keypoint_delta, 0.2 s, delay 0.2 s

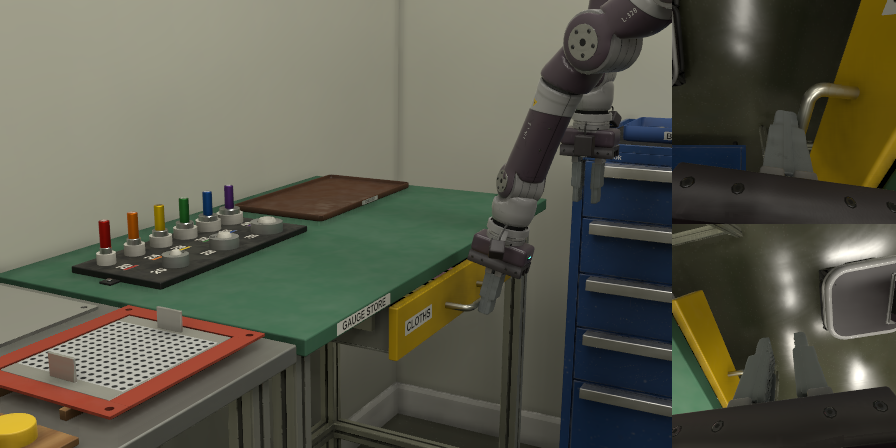R 455 343 1631, -1 100 0, 86 1 -51, 22. L 255 503 1485, -20 97 11, -84 -23 49, 0. Base. Camera 1262, 0 23 97, 100 1 0

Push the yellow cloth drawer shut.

R499500500 L491500506496499505503501501 B500500500
